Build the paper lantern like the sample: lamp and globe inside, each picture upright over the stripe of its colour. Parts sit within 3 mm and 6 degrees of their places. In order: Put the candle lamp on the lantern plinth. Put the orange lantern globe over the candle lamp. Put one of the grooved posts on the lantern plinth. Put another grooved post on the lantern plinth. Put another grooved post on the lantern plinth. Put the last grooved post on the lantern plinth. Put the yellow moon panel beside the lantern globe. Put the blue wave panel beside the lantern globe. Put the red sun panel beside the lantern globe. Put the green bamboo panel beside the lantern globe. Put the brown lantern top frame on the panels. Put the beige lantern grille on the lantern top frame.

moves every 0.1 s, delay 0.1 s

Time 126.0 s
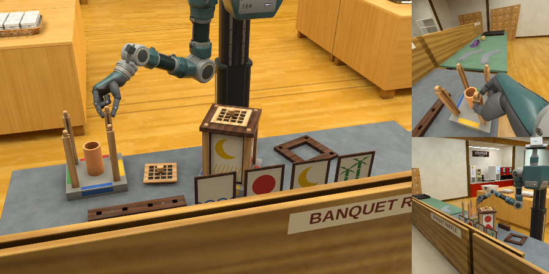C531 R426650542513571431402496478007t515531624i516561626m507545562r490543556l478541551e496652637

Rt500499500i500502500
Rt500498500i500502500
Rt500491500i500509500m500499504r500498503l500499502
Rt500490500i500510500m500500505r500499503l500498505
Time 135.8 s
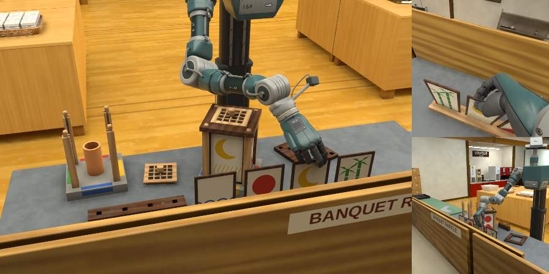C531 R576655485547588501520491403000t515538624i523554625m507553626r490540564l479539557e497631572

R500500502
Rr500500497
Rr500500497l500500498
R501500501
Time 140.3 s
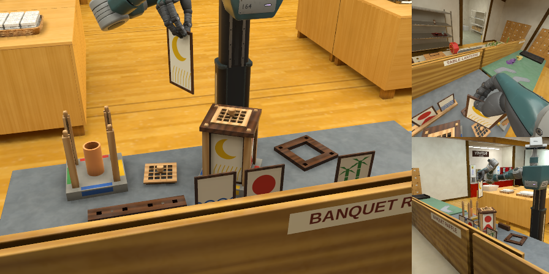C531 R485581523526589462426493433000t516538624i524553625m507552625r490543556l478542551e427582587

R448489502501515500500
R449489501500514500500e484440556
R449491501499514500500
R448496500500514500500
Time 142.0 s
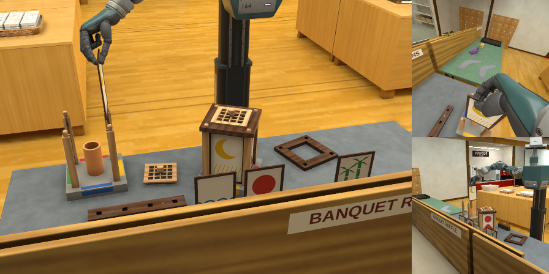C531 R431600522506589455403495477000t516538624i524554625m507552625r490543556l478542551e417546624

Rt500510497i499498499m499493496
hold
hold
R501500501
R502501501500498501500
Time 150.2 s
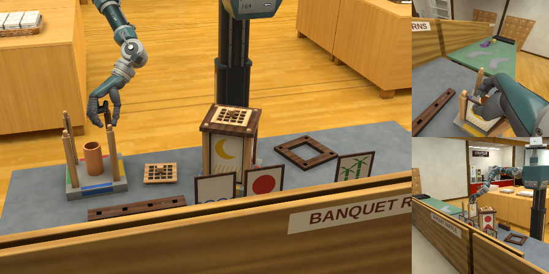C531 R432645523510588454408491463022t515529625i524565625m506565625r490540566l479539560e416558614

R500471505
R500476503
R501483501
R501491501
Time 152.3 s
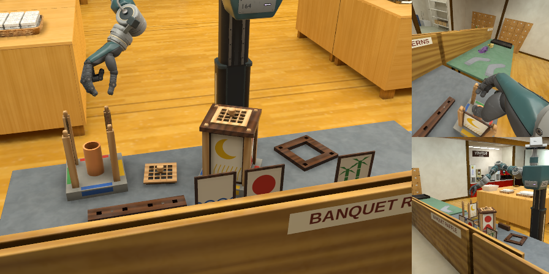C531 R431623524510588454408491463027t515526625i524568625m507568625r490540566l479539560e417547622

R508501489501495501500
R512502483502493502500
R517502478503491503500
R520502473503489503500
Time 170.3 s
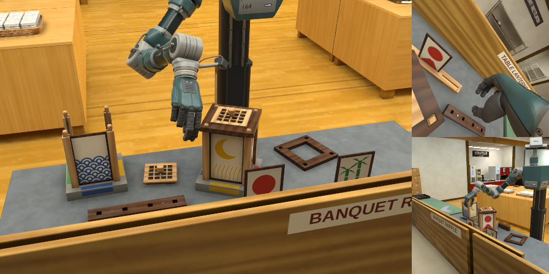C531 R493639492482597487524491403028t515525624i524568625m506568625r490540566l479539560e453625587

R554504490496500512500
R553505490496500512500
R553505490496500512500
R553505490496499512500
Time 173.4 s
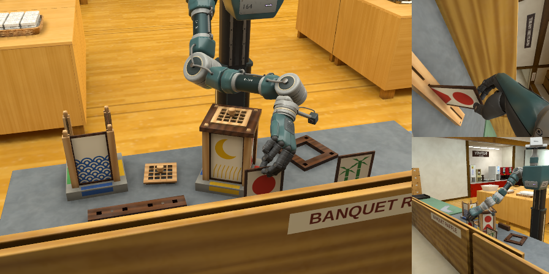C531 R540656476444579477526490404011t515534624i524560625m506560625r490540566l479540559e500627567

Rt500503500i500495500m500495500
Rt500504500i500495500m500495500
Ri500495500m500495500
Rt499500500i500498500m500499500
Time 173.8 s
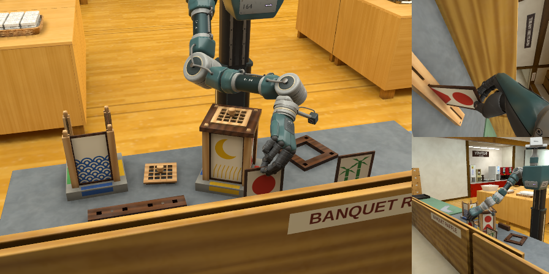C531 R540656476444579477526490404003t515537624i524555625m506554626r490540566l479540559e500627567

Rt500505498i499499499m500498498r500500499
Rt501510496i499498498m500496497r500500497l500500497
Rt501511496i499497498l501500497
Rt501509497i499496499m499495498r500500497
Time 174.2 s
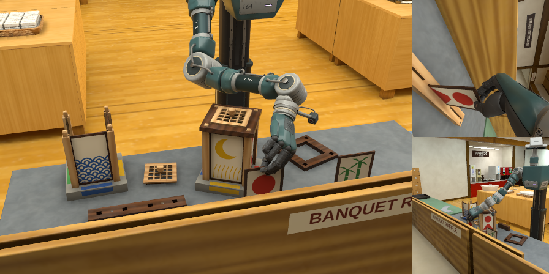C531 R540656476444579477526490404001t515538624i524554625m506553625r490540565l479540559e500627567

R501495502r500500497l501501498
R501490502l500500498
R500485501r500500497l500500498
R500481501r500500497l500500498
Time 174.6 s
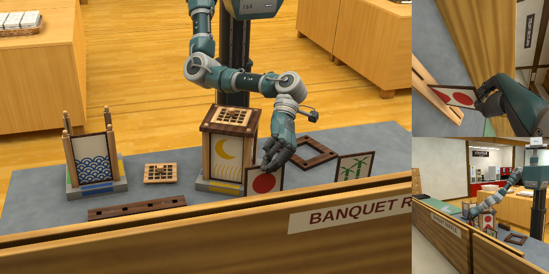C531 R540655476444579476527490404000t515538624i523554625m506553625r490540561l479540555e500626567

R501477502
R501476502r500501497l500501498
R501480501
R501487501501500500500
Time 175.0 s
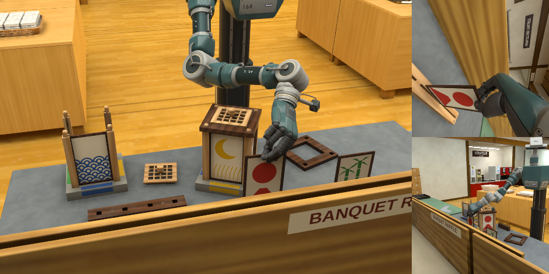C531 R540646477444579476527490404000t515538624i523554625m506553625r490540558l479540553e499624565

R501494501r499501499l500501499
R501497501500500500500
hold
Rr500502499l500500499
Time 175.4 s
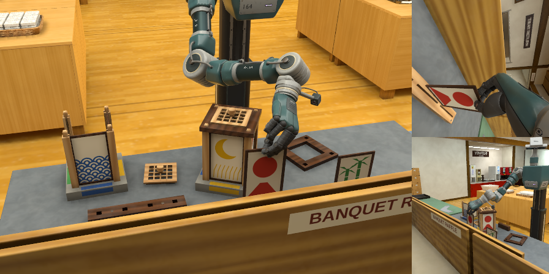C531 R540642476444580477527491404000t515538624i523554625m506553625r490541557l478542552e500623564

R500499502
R500495502
R500488502e498494495
R497476501
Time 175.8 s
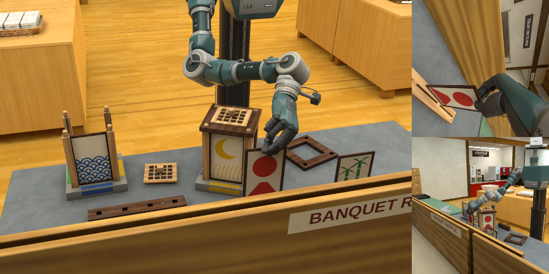C531 R540642477444580477527491404000t515538624i523554625m506553625r490543556l478542551e499623564

R492467502
R481462504
R469461506
R459468508
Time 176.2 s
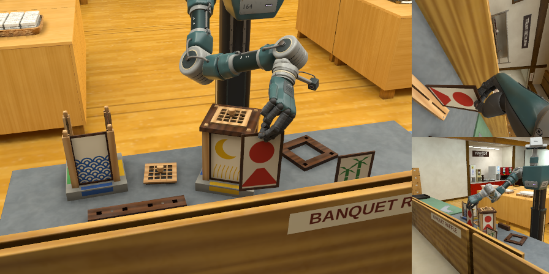C531 R536629477444579476527491404000t515538624i523554625m506553625r490543556l478542551e496620561

R453476509501500500500
R450481511
R450483513e458496509
R450485515
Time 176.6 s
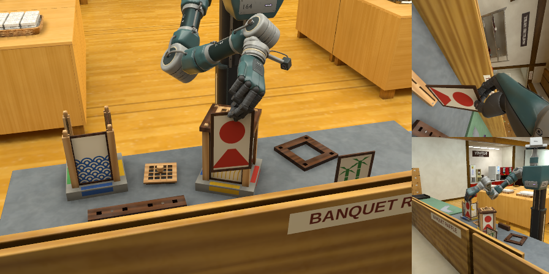C531 R516618481444580476527491404000t515538624i523554625m506553625r490543556l478542551e481618563

R450484516501500500500t500508497
R451484517
R451484518
R451484519501500501500
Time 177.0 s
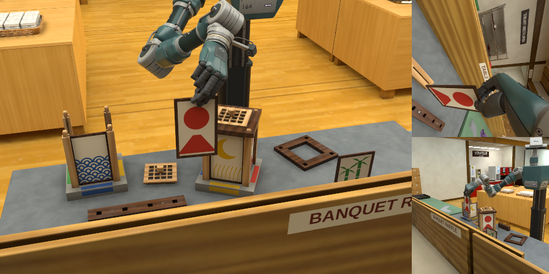C531 R494611487444580476528491404000t515538624i523554625m506553625r490543556l478542551e463616569

R452483520
R453483522
R453484523
R453484525
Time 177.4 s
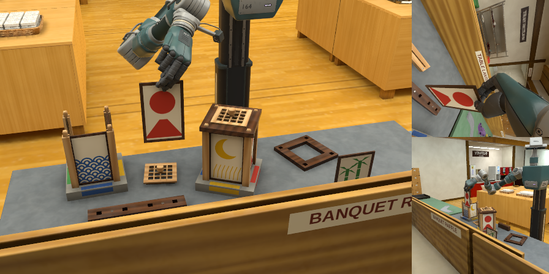C531 R473604496444579477528492404000t515538624i523554625m506553625r490543556l478542551e447612579

R454484526501500500500
R455483527
R456483528e480495534
R457483529e489504530
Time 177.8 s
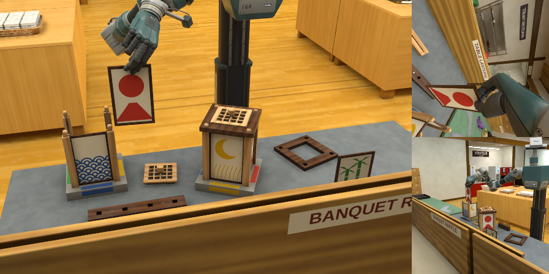C531 R453598507444579477529493405000t515538624i523554625m506553625r490543556l478542551e432606594

R457483530501500500500e495510526
R458482532e499512521
R459482533
R460485534501500501500
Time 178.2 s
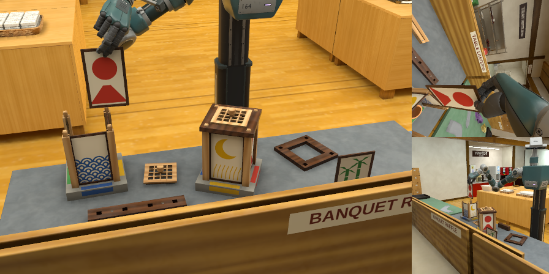C531 R435590520444579477530493405000t515538624i523554625m506553625r490543556l478542551e429609606

R462490533
R468501529
R476514524
R485526516
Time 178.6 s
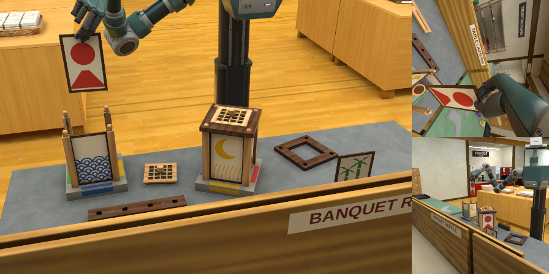C531 R418587533443579477530493405000t515538624i523554625m506553625r490543556l478542551e431615612

R493531509
R498526504
R500516502
R501507501
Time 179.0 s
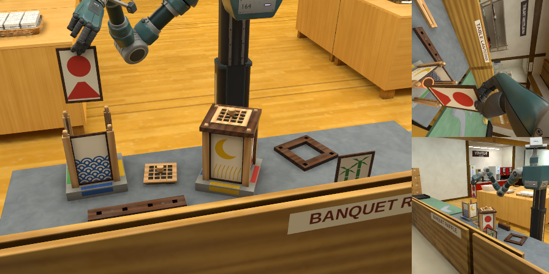C531 R414598538443579477530494405000t515538624i523554625m506553625r490543556l478542551e437625619

hold
hold
hold
Rt499508498i499495498
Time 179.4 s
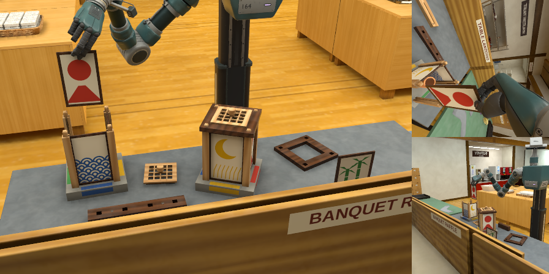C531 R413600538443579477530494405000t515538624i523554625m506553625r490543556l478542551e438626620

hold
hold
R501500501500498500500
R501501501499496500500
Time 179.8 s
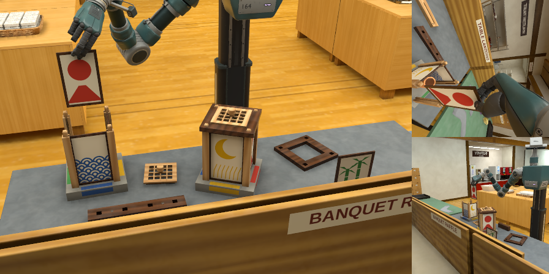C531 R413600538443579477529494405000t514538624i523553625m506553625r490543556l478542551e438626620

R501503502499495499500
R501504502498494499500
R501507501
R501509501500498500500
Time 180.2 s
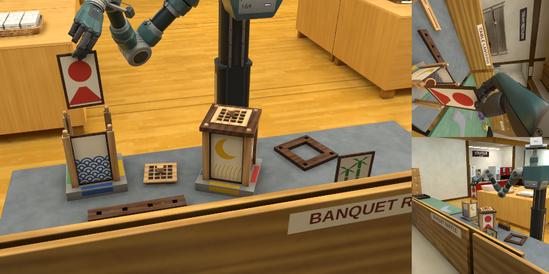C531 R414601538445579472536492407000t514538624i523553625m506553625r490543556l478542551e440627621

R502509501
R501507501
R501504501
hold
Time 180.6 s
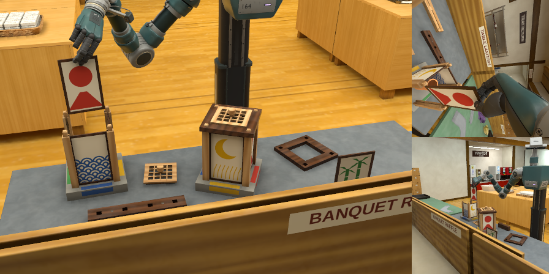C531 R414605537446579471538492408000t514538624i523553625m506553625r490543556l478542551e442630623

hold
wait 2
R501499501500501500500
R501499501500502500500
R502499501500503501500
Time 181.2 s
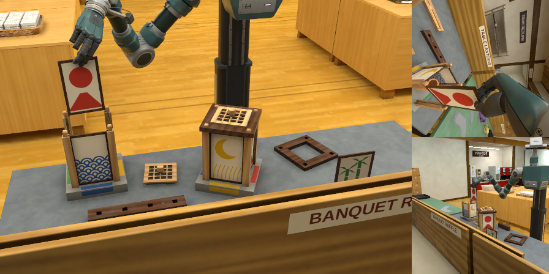C531 R414606538446579472537492407000t514538624i523553625m506553625r490543556l478542551e442630623

R502499501500504501500
R502499500500503501500
R502499500500502501500
Rt501509497i500497498
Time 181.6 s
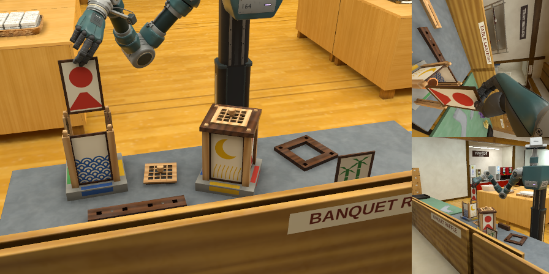C531 R414605537443578474533493406000t514538624i523553625m506553625r490543556l478542551e442630623

hold
hold
hold
hold
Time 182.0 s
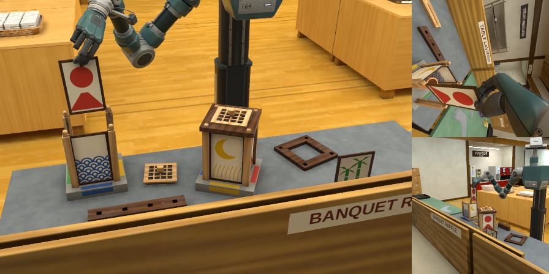C531 R414605537443578474532493406000t515538624i524554625m506553625r490543556l478542551e442630623

R501501501
R501503501
R501505502
R501506502
R501505501
